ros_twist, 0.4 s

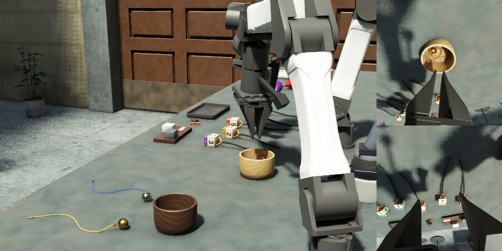R 249 -289 148, 12 1 -99, 8 100 2, 75. L 241 -44 99, 9 -14 -99, 88 47 1, 12. Camera 51 1028 440, 30 -91 -28, -95 -30 -3

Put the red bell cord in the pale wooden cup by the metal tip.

right_twist: {linear: {x: 0.000, y: 0.000, z: 0.000}, angular: {x: 0.00, y: 0.00, z: 0.00}}
right_gripper: {position: 0.075}
left_twist: {linear: {x: -0.004, y: 0.008, z: 0.129}, angular: {x: -0.03, y: -0.01, z: 0.00}}
left_gripper: {position: 0.012}
